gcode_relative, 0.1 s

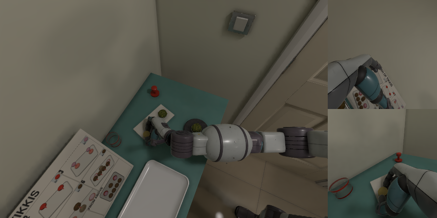R 821 -107 10, 53 30 -80, 50 -87 0, 19, tips 24 30 133, 25 86 135, 8 55 93. L 641 442 251, 60 -79 11, -78 -61 -14, 119, tips 21 13 152, 30 -130 154, 6 -130 154. Base. Camera 578 119 767, 26 -44 -86, -89 -45 -4

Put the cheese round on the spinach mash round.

T1 G91 G1 X0.0 Y0.0 Z0.0 A0.0 B0.0 C0.0 S14.7
T1 M100 (thumb) -0.7 1.1 0.0
T1 M100 (index) 0.3 -2.6 0.0
